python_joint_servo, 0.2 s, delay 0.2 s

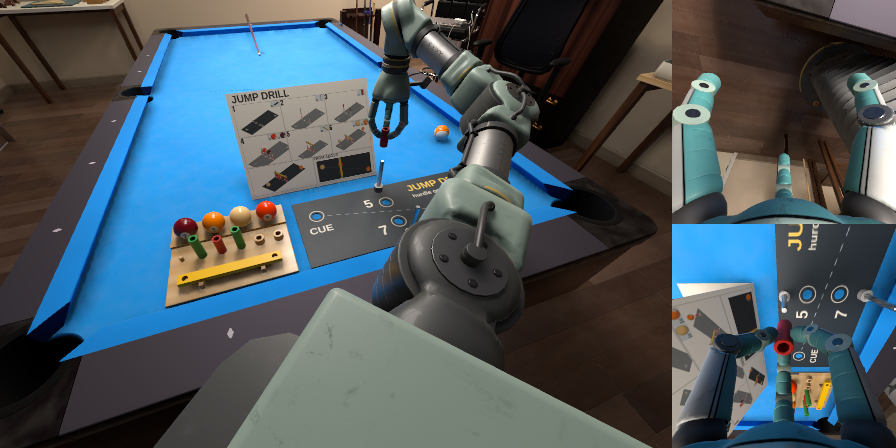R joints 100 94 -78 74 -152 142 -5, 277 -709 206, 1 0 -100, -30 95 0, 16, tips 0 -16 146, 15 8 146, -13 8 146. L joints 117 52 -101 122 -106 110 -57, 396 238 226, 0 0 -100, 0 -100 0, 142, tips 0 82 147, 71 -41 147, -71 -41 147. Torso joints 285. Base. Head -60 47. Camera 63 -71 555, 34 -59 -73, -87 -50 0
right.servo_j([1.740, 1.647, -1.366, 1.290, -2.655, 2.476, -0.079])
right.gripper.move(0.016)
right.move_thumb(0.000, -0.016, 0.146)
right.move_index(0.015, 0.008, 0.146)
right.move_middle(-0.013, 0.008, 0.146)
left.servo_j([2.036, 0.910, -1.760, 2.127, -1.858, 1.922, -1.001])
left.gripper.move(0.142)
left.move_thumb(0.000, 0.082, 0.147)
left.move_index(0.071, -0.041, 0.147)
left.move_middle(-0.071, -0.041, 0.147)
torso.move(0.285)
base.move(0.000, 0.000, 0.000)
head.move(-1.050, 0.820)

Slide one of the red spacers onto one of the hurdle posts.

right.servo_j([1.733, 1.666, -1.415, 1.293, -2.569, 2.372, -0.024])
right.gripper.move(0.002)
right.move_thumb(0.000, -0.010, 0.143)
right.move_index(0.005, 0.003, 0.141)
right.move_middle(-0.003, 0.002, 0.141)
